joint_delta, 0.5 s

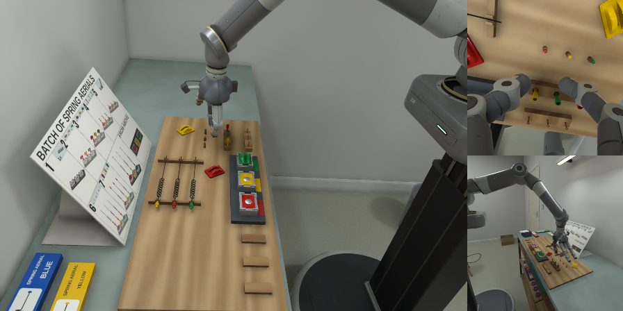R joints 5 62 -31 85 26 50 19, 619 -280 98, 0 -3 -100, 12 -99 3, 33, tips 0 -29 176, 30 125 157, 0 27 178, -30 125 157. Torso joints 916. Base. Camera 686 673 708, -12 -79 -60, -99 9 8

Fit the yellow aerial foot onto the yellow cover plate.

R600528592377373528184499t500500500i500499500m500499499r500500500 B500500500
